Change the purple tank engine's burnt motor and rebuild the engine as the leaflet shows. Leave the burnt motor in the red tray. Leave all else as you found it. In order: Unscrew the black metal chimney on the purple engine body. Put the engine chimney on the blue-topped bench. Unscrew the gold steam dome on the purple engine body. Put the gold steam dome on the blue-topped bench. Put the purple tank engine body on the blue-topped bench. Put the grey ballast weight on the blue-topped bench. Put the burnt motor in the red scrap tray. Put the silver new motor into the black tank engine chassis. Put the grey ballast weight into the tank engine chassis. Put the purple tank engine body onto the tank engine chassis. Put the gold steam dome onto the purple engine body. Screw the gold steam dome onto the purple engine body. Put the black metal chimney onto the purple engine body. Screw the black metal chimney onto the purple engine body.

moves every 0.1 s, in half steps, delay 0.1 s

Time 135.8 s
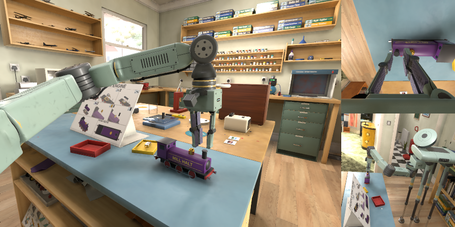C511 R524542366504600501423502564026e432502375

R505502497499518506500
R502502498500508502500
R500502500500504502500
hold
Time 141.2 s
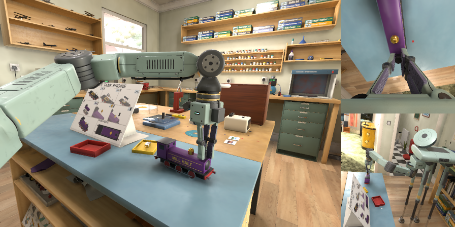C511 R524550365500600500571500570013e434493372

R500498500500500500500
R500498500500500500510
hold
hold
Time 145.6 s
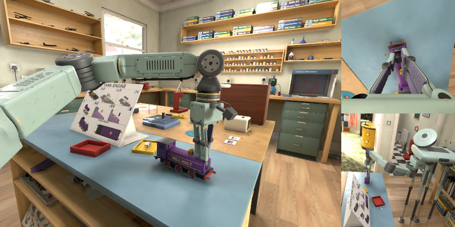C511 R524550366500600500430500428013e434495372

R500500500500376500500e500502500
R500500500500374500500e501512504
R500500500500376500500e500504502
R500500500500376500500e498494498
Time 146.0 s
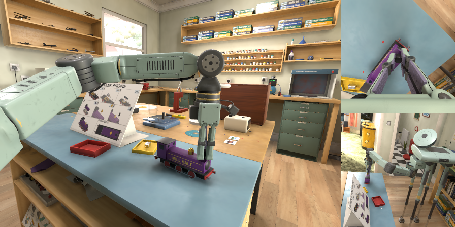C511 R524550366500600500511500401013e434496372

R500500500500372500500e498498500
R500500500500372500500e500500500
R500500500500372500500e500506502
R500500500500372500500e498496498
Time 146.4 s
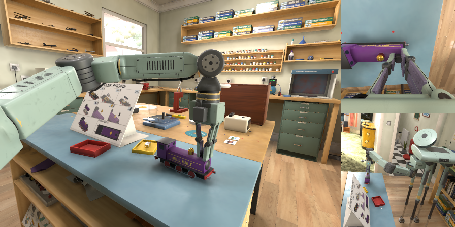C511 R524550365500600500584500446013e434496372

R500500500500374500500e500506502
R500500500500374500500e500498500
R500500500500374500500e502504502
R500500500500382500500e500500500
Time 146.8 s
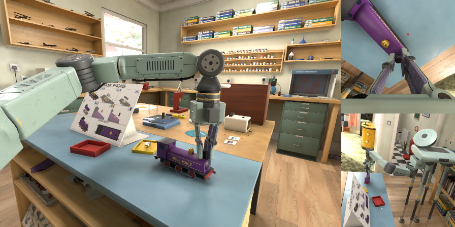C511 R524550365500600500595500532013e434496372

R500500500500424500500
R500500500500468500500
hold
hold
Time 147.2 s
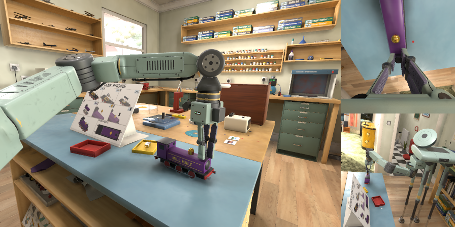C511 R524550365500600500571500570013e434496372

R500500500500500500510
hold
hold
hold
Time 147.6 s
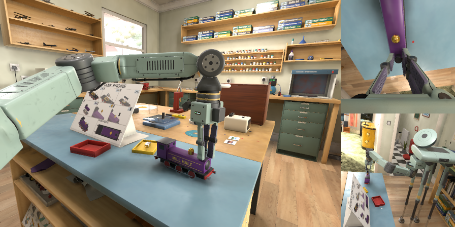C511 R524550365500600500571500571022e434495372

R500500500500508500500
R500500500500550500500
R500500500500596500500
R500500500500620500500e506538513
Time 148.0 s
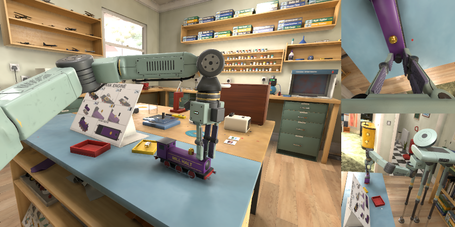C511 R524550365500600500585500553024e434496373

R500500502500624500500
R500500500500626500500
R500500500500626500500
R500500500500624500500e502510502
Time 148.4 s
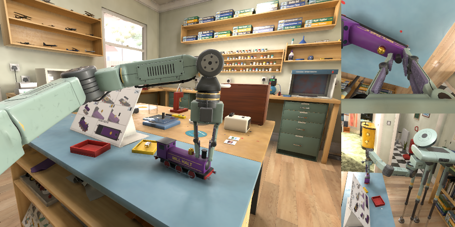C511 R524550366500600500595500468024e435504375

R500500502502626500500e500500500
R500500500502624500500
R500500500500626500500e500502500
R502502500500626500500e500494498
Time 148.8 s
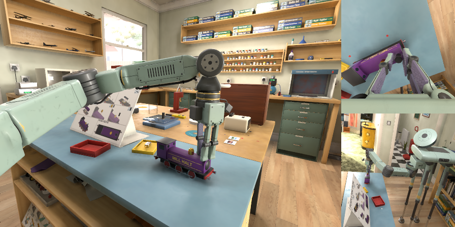C511 R524550366500600500534500406024e436506375

R502500500500624500500
R500498498500624500500e500498500
R500500500500628500500e498496500
R500500500500624500500
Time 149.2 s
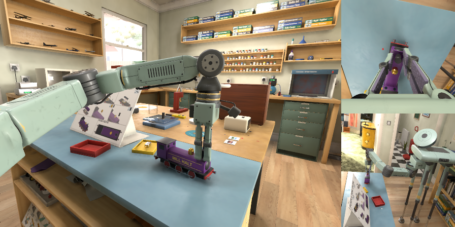C511 R524550366500600500448500415024e436505375

R500500500500626500500e502496498
R502500500500626500500
R500498500500626500500
R500502498500624500500e500498500
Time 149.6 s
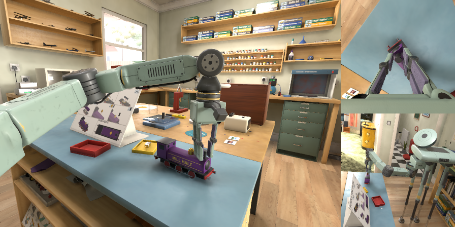C511 R524549366500600500401500488024e436505375

R500502500500624500500e496488497
R498498500502624500500
R498500500500618500487e500494498
R500500500500578500500
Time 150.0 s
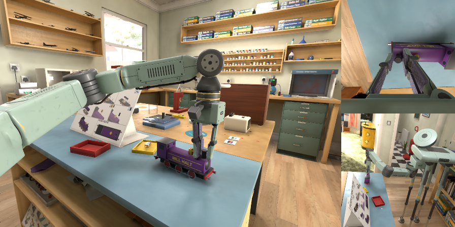C511 R524550365500600500427500568024e436506375

R500500500e496488497
Re500494498
hold
R500498500500500500500
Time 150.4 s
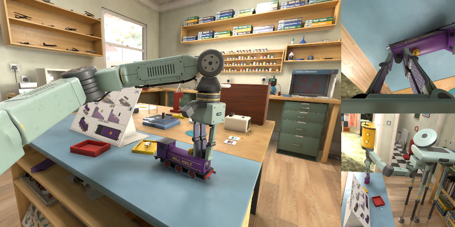C511 R524550365500600500445500583019e436504375

hold
hold
R500498500500492500500
R500498500500450500496
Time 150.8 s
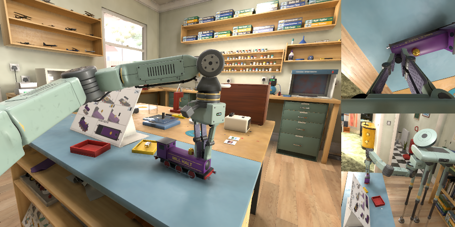C511 R524550365500600500445500583014e436504375

R500498500500404500500
R500498500500380500500
R500498500500374500500
R500498500500372500500
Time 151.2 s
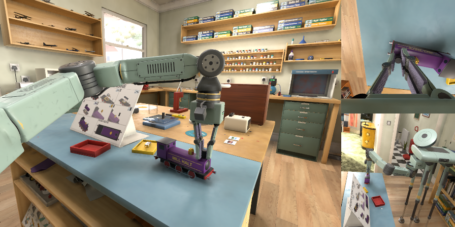C511 R524550365500600500405500531013e435500374

R500498500500376500500e497486495
R500498500500376500500
R500498500500376500500e498502502
R500498500500376500500e498504502
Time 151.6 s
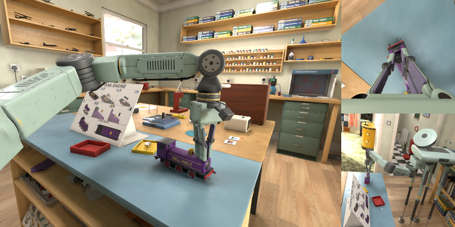C511 R524550366500600500416500445013e435495372

R500498502500376500500e498500500
R500498500500372500500e498500500
R500498500500376500500
R500498500500374500500e498504502
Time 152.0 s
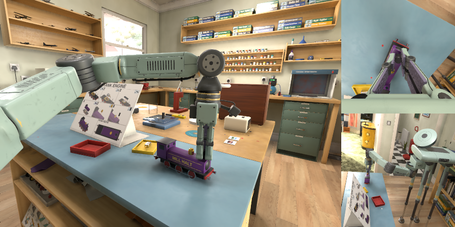C511 R524550366500600500490500401013e435496372

R500498500500374500500
R500500500500376500500e500506502
R498498500500376500500e500502502
R498498500500374500500e500504502
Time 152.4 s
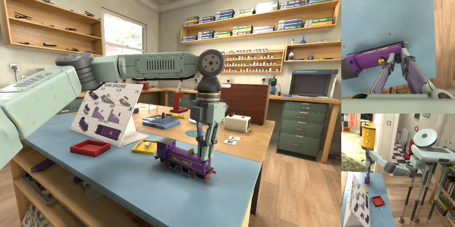C511 R524550366500600500571500429013e434495372

R498498500500376500500e500500500
R500500498500376500500e500496498
R500498500500374500500e502502500
R500498500500374500500
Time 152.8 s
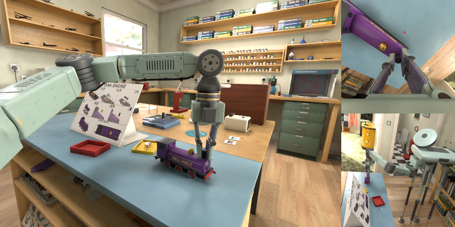C511 R524550365500600500599500510013e434496372

R500498500500382500500e500480492
R500498500500424500500
R500500500500470500500
hold
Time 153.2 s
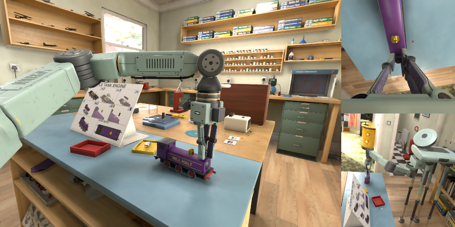C511 R524550365500600500572500570013e434493371

hold
R500500500500500500510
hold
hold
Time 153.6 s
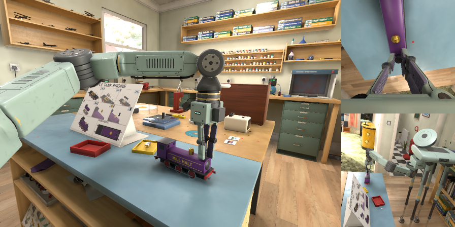C511 R524550365500600500571500571016e434493371

hold
R500500500500508500500
R500500500500550500500
R500500500500596500500
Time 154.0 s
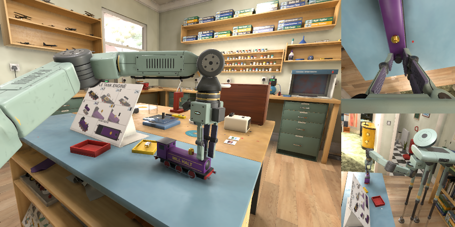C511 R524550366500600500574500567024e434493371

R500500500500620500500
R500500500500626500500
R500500500500626500500
R500500502502628500500e508538512
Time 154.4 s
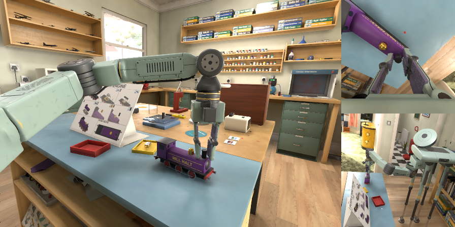C511 R524550365500600500599500489024e435499373

R500500502502624500500
R500500500500624500500
R500500500500624500500e502502500
R500500500500626500500
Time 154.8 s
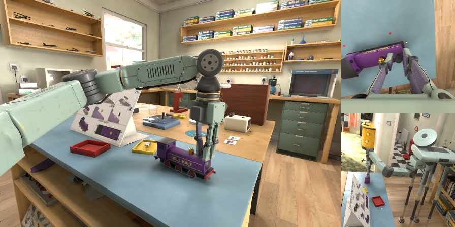C511 R524550366500600500554500416024e436506375

R500500500502624500500e502502500
R502500498500626500500e500492498
R502500498500626500500
R500500500500626500500e500502500
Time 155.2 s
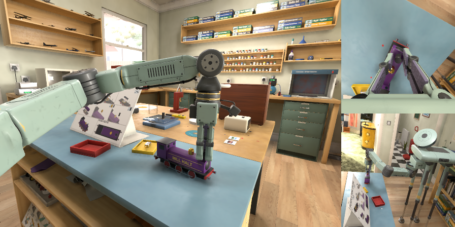C511 R525549366500600500468500405024e436505375

R500502500500624500500e498494498
R500500500500626500500
R500498500500624500500e504510503
R500500500500624500500e500496500
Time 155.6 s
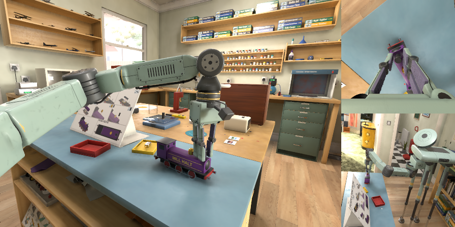C511 R524550366500600500406500466024e436505375

R500500500500622500500
R500500498500626500500e500502500
R500502498500624500500e498492498
R500500500502620500487
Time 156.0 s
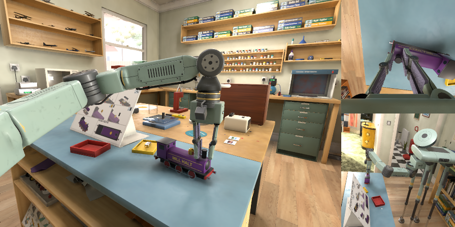C511 R525550365500600500414500550024e436506375

R498498500500578500500
R500500500500530500500
hold
hold
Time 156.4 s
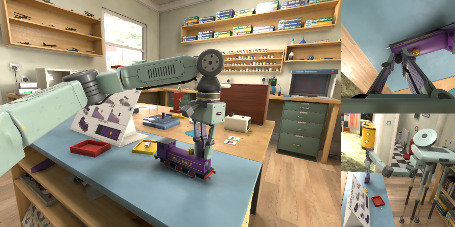C511 R524550365500600500445500584014e436506375

hold
R500500500500490500496
R500500500500450500500
R500500500500406500500
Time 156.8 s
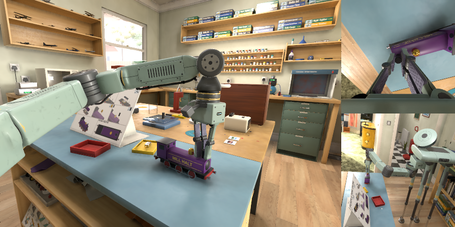C511 R524550365500600500440500580014e436506375

R500500500500380500500
R500500500500374500500
R500500500500374500500
R500500502500374500500e492460486
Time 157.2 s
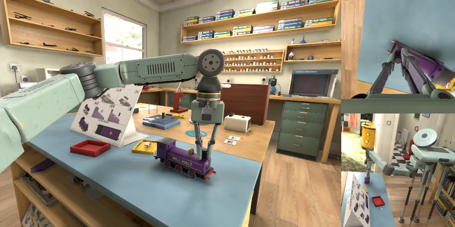C511 R525550365500600500401500510014e435501374

R500500502500374500500e494472491
R500500502500376500500e496492497
R498500500500374500500e496494497
R498500500500376500500e498504502
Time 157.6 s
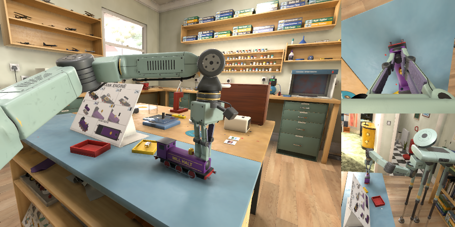C511 R525550366500600500430500428014e435496372

R498500500500374500500
R500500502500376500500e500506502
R500500502500374500500e498500500
R500500500500376500500e500504502
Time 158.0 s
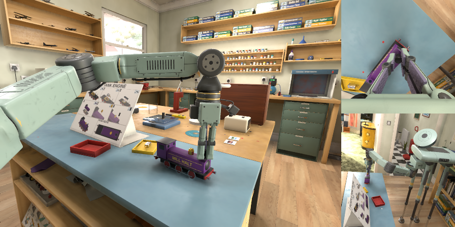C511 R524550366500600500511500401014e434495372

R498500500500372500500e498498500
R498500500500374500500e498498500
R498500500500374500500e500502500
R500500500500376500500
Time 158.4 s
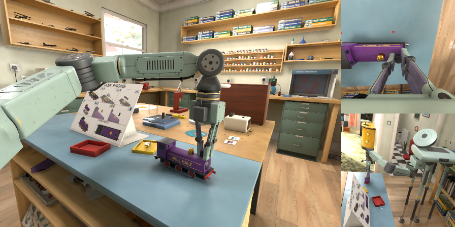C511 R524549366500600500584500446014e434495372

R500500500500374500500e502502500
R500500500500374500500e500500500
R500498498500376500500e502506502
R500496498500382500500e502500500
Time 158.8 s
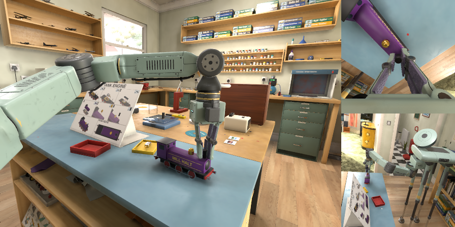C511 R524549366500600500590500543014e434495372

R500496500500424500500
R500498500500468500500
hold
hold
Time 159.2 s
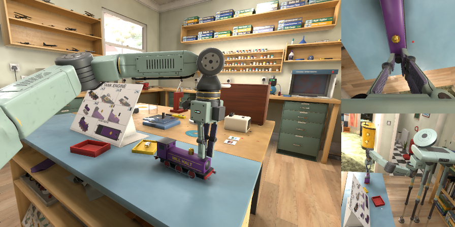C511 R524549365500600500571500571014e434495372

R500488500
R500478500500504500500
R503478496500518500500
R508486491500538500500
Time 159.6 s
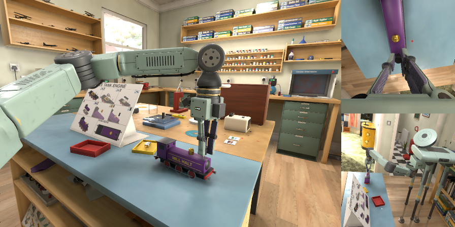C511 R524546365500600500572500569014e434494372

R511496486500560500500
R513504484500576500500
R516510481500586500500
R516514481500588500500e525534509
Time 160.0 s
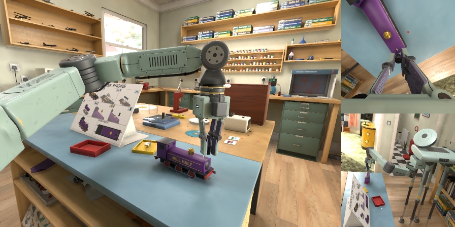C511 R527546362500600500595500530014e437496372

R516516481500590500500e525536509
R516518481500590500500
R516518481500592500500
R516520479500592500500
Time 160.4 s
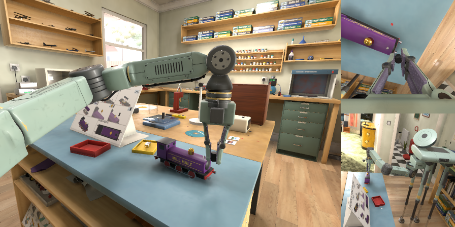C511 R530549358500600500594500467014e442503374

R516520481500592500500
R516522479500592500500
R516524481500590500500
R516526481500590498500e513504498
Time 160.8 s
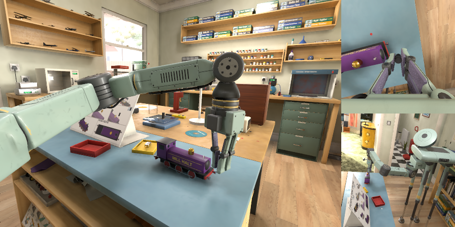C511 R533553354500600500555500416014e446508375

R516526481500588498500e511500498
R514528480500588500500
R513530484500578500500
R511530486500566500500
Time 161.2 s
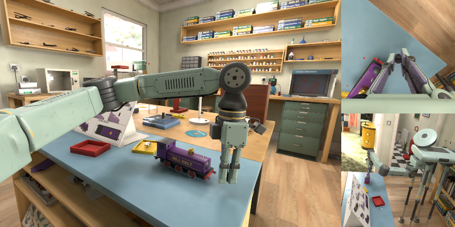C511 R537560350500600500489500401014e451512374

R508528489500546500500
R505530495500528500500
R502526498500514500500
R500518498
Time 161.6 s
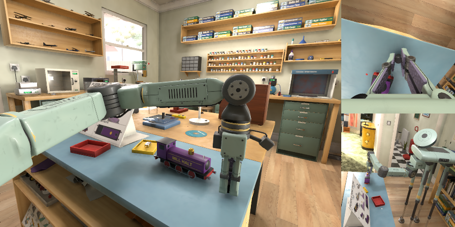C511 R538565349500600500466500406014e452515375

R500508498
R500504500
hold
hold
R500502500500500500512
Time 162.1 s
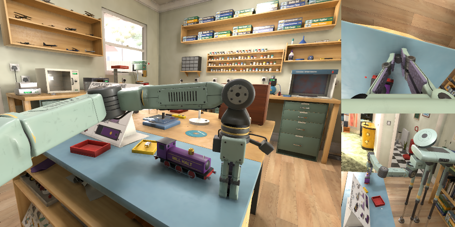C511 R538567348500600500465500406014e452516375

hold
R500500500
hold
hold
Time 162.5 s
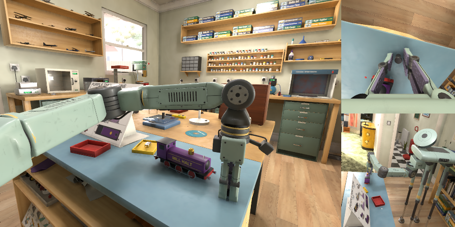C511 R538567348500600500465500406026e452516375

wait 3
R500488500
R500476500
R500456502500504500500
R495444505500512500500
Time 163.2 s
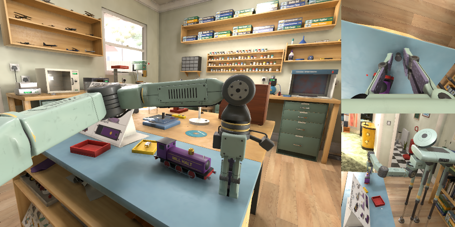C511 R538563349500600500464500407026e452514374

R487442514500532500500
R479452524500554500500e474466499
R472462531500572500500e463468501
R467468534500580500500e461478503
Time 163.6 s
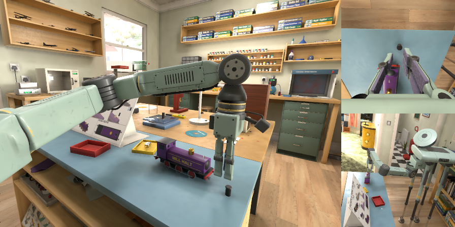C511 R535553352500600500440500420026e450509374

R467474534500582500500e461476501
R469476535502582500500e463482501
R469478535502586500500e471496502
R469482535500586500500e465488499
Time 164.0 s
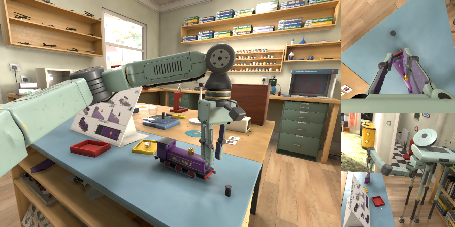C511 R528547359500600500406501467026e441504374

R467486534500586502500e465488499
R465484534500586500500e465496501
R469488533500582500500e466486497
R472492531500576500500e468490498
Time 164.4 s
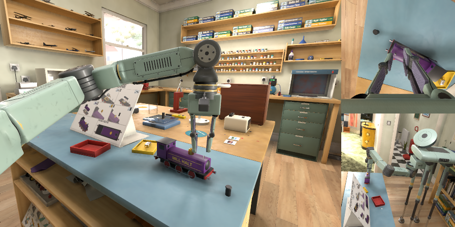C511 R521544367501600499406501533026e432502375

R475492526502566500500
R479496522502552500500
R487500516502536500500e490500500
R492502509500522502500e491490496
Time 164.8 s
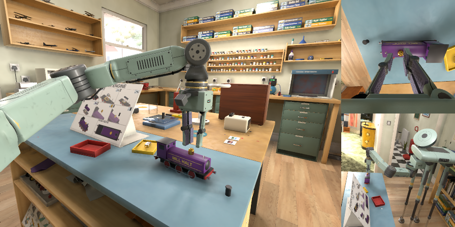C511 R517543371501600500424500565026e429503375

R495502503500512502500e495484495
Re495484495
hold
hold
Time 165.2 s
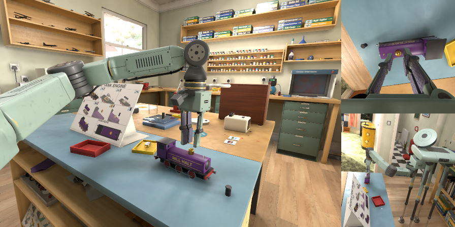C511 R516543372500600500429500571026e427500374

hold
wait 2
R500506500500510500500
R500512500500520500500
R500522500500526500500
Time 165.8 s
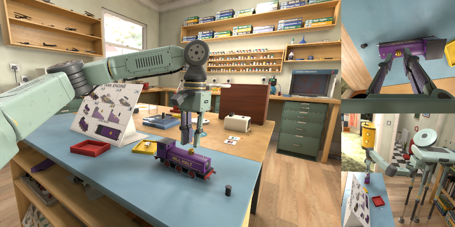C511 R516543372500600500431500572026e427500374

R500530500500524500500
R500530500
R500522500500506500500
R500510500
